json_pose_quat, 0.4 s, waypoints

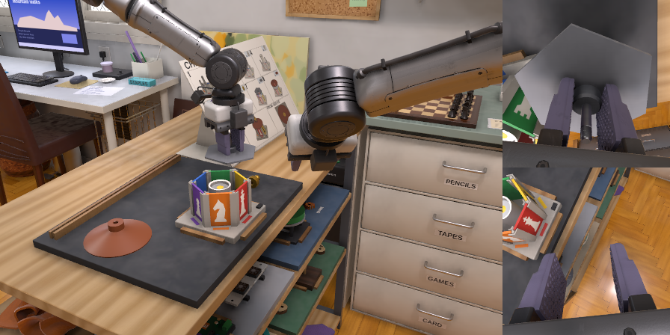R 302 -69 208, 50 46 -74, 68 -73 0, 44. L 414 202 123, 0 0 -100, 96 -28 0, 24. Base. Camera -287 -407 513, 71 56 -43, 61 -79 -2
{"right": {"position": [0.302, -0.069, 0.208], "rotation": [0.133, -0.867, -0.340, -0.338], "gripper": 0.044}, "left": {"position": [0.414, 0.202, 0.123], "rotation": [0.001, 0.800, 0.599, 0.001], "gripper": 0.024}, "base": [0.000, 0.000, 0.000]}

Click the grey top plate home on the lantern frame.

{"left": {"position": [0.410, 0.137, 0.143], "rotation": [0.000, 0.906, 0.423, 0.001], "gripper": 0.000}}
